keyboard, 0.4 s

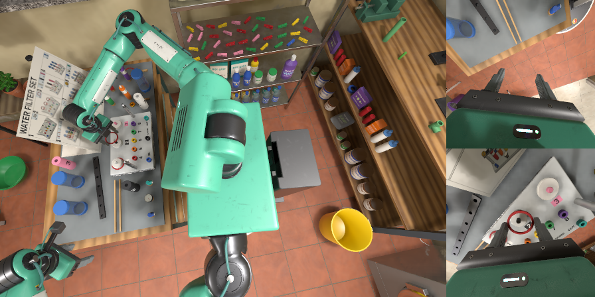R -521 832 332, -1 100 0, 46 0 89, 58. L -471 707 -121, 1 100 0, 91 -1 -42, 69. Base. Camera 1836, -1 95 31, 100 1 0

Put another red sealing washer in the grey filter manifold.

R> d2 f12 s8 x5
